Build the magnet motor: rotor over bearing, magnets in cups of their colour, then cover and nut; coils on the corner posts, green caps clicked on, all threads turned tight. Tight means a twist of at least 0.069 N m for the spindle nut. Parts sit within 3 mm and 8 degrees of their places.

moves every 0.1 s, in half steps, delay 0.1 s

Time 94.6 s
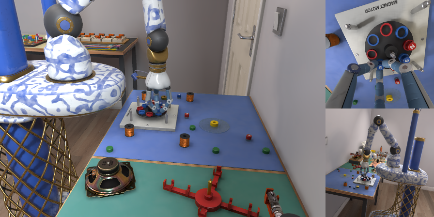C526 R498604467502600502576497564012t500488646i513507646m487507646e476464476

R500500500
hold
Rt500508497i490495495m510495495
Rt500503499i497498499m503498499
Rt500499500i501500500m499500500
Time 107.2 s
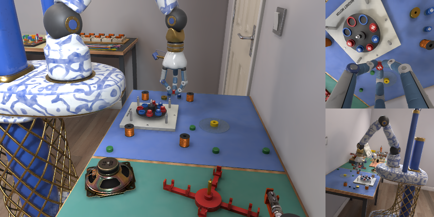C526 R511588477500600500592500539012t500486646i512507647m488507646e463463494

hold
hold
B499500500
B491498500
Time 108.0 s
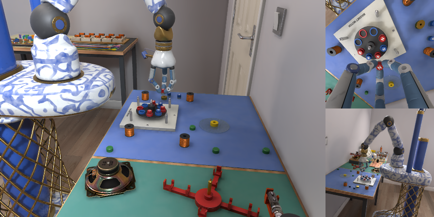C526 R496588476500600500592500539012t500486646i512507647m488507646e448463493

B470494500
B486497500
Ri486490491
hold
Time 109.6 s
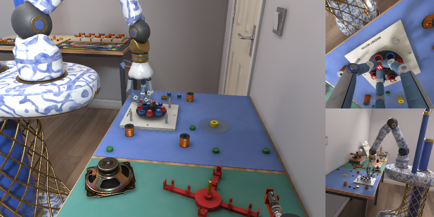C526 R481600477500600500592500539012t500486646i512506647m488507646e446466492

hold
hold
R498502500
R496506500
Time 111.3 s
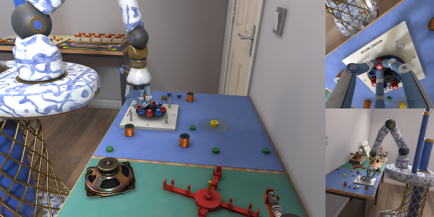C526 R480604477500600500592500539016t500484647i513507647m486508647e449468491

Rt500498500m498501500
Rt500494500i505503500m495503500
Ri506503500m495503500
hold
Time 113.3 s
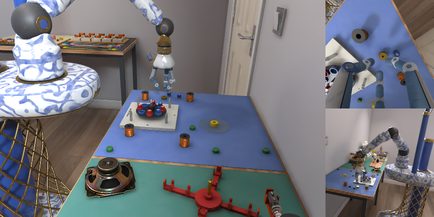C526 R505602519499600499597501526029t500477647i520511647m480511647e443488516

R527526548504506500500
R518520533504506498500
R511512515
hold
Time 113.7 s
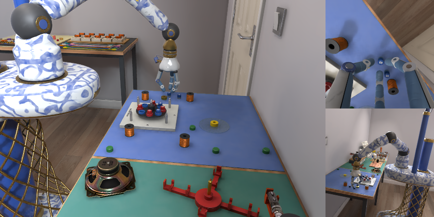C526 R509607527500600500598500522029t500478647i520511647m480511647e446495519

hold
R500498500500500500500
hold
hold
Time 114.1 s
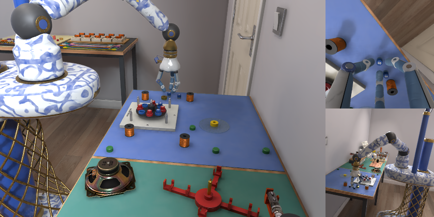C526 R509607527500600500598500522029t500478647i520511647m480511647e446495519

R500514498t500504500i497498500m503499500
R500526498t500506500i495497500m505498500
R500520498e502516506
R500510498t500506500i495497500m505497500
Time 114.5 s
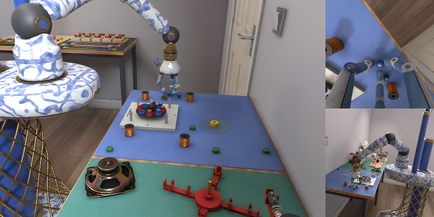C526 R509610527500600500598500522021t500482647i516509647m484510647e447498519

Rt500506500i495497500m505497500
R500500500t500506500i495497500m505497500
Rt500501499i499499499m503498499
Rt500505497i493496496m506496496
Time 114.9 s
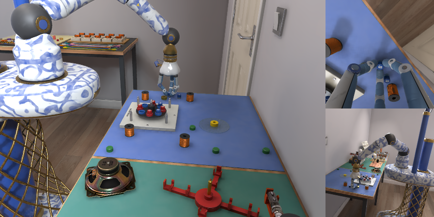C526 R509611527500600500598500522014t500486648i514508648m487508648e447498520

Rt500509495i488493493m511493493
R498496498t500512494i484492491m514492491
R493478488500508500500m513492492
R486460475500516500500
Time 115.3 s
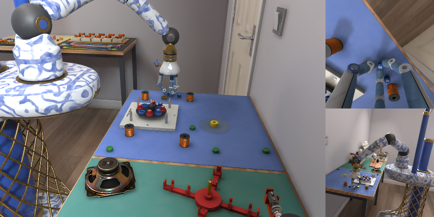C526 R509609526500600500598500520012t500487646i513507647m488507646e446496519

R471456450500518500500i486492492
R457460427498518500500
R451466415498518500500e477442477
R448472411498520500500e480446473
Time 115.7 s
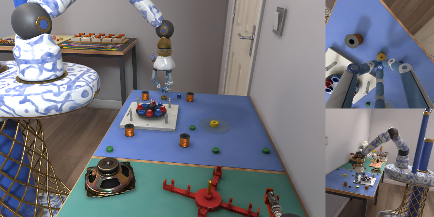C526 R500601512500600500600500506012t500487646i513507647m488507646e441483514

R448478411498520500500e486450467
R448484409498518502500e490458467
R453492415498518502500e498466468
R457500425498518500500e504476472
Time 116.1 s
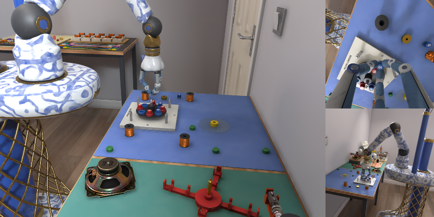C526 R489597492500600500600500491012t500487646i513507647m488507646e439473506

R469512446498520500500
R482522467498518502500
R491516485500510502500
hold
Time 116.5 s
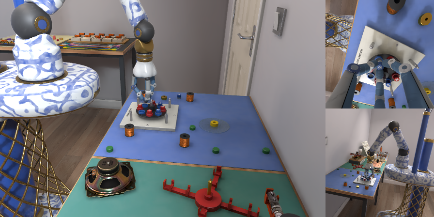C526 R484601484500600500598500479012t500487646i513507647m488507646e442472504

hold
R502500500498500500500
R502500500
hold
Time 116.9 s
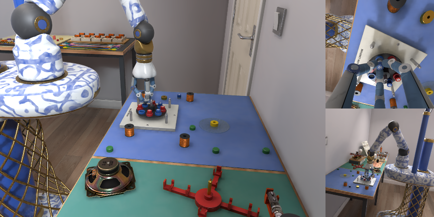C526 R484601484500600500598500479012t500487646i513507647m488507646e442473504

hold
R498504502
R496508502
R498510500
R498512500
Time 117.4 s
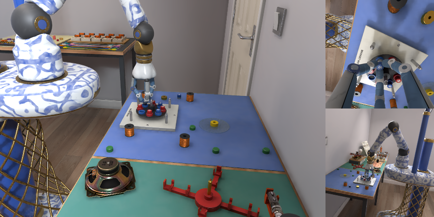C526 R484602484500600500598500479012t500487646i513507647m488507646e443473504

R498512500
R500508500
hold
hold
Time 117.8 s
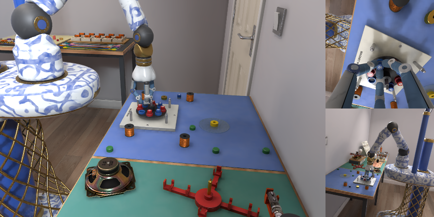C526 R484604484500600500598500479012t500487646i513507647m488507646e444474504

hold
Rt500506498i492496497m507496497
Rt500501500i499500500m501500500
Rt500499500i501500500m499500500
Rt500498499i501501499m499501499
Rt500498499i502501499m498501499
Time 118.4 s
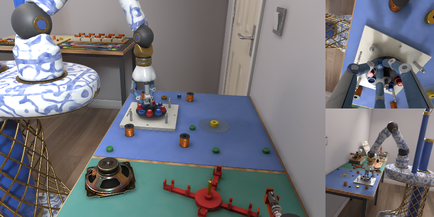C526 R484604484500600500598500479015t500486647i514508647m486508647e444474504

Rt500497500m498501500
Rt500493500i506503500m494503500
Ri504503500m495503500
Rm496502500
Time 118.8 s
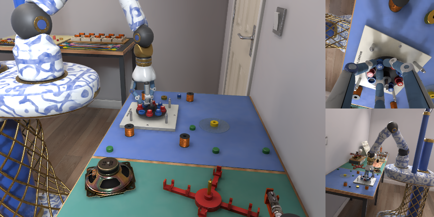C526 R484604484500600500598500479023t500481647i518510647m483510646e444474504

hold
R502488500
R504466504
R517454519
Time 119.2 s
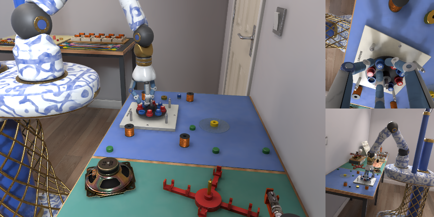C526 R484602485500600500598500479029t500478646i519511647m481511646e442472504

R539456540502498500500
R558472557e488520529
R564496564500498500500
R564516566
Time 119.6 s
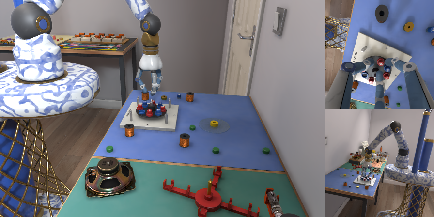C526 R493594494499600500598501480029t500478646i519511647m481511646e439476510

R564526564
R564530564502498498500
R562530566
R560530560
